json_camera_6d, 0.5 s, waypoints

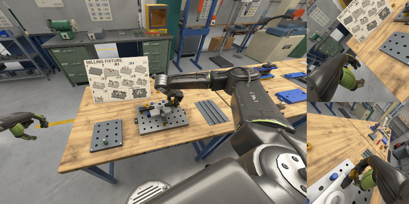R 124 -1 671, 1 69 72, 86 -37 34, 17, tips 8 30 123, 24 65 125, 6 60 123, -10 43 56, -22 41 51. L -489 125 449, 0 70 72, -4 72 -70, 39, tips 15 -20 124, 24 -74 125, 6 -74 125, -10 -40 66, -21 -39 59. Base. Head -23 46. Camera 571, 0 -69 -72
{"right": {"position": [0.124, -0.001, 0.671], "rotation": [-0.506, -0.620, 0.600, 0.862, -0.374, 0.341], "gripper": 0.017, "thumb": [0.008, 0.030, 0.123], "index": [0.024, 0.065, 0.125], "middle": [0.006, 0.060, 0.123], "ring": [-0.010, 0.043, 0.056], "little": [-0.022, 0.041, 0.051]}, "left": {"position": [-0.489, 0.125, 0.449], "rotation": [0.999, 0.025, -0.030, -0.039, 0.715, -0.698], "gripper": 0.039, "thumb": [0.015, -0.020, 0.124], "index": [0.024, -0.074, 0.125], "middle": [0.006, -0.074, 0.125], "ring": [-0.010, -0.040, 0.066], "little": [-0.021, -0.039, 0.059]}, "base": [0.000, 0.000, 0.000], "head": [-0.401, 0.804]}

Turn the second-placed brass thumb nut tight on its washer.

{"right": {"position": [0.120, -0.005, 0.673], "rotation": [-0.252, -0.701, 0.667, 0.968, -0.187, 0.169], "gripper": 0.004, "thumb": [0.022, 0.041, 0.121], "index": [0.022, 0.056, 0.123], "middle": [0.006, 0.060, 0.123], "ring": [-0.010, 0.043, 0.056], "little": [-0.021, 0.041, 0.052]}, "left": {"position": [-0.489, 0.124, 0.450], "rotation": [0.999, 0.030, -0.036, -0.047, 0.714, -0.699], "gripper": 0.039, "thumb": [0.015, -0.020, 0.124], "index": [0.024, -0.074, 0.125], "middle": [0.006, -0.075, 0.125], "ring": [-0.010, -0.040, 0.065], "little": [-0.021, -0.039, 0.059]}, "base": [0.000, 0.000, 0.001], "head": [-0.400, 0.804]}
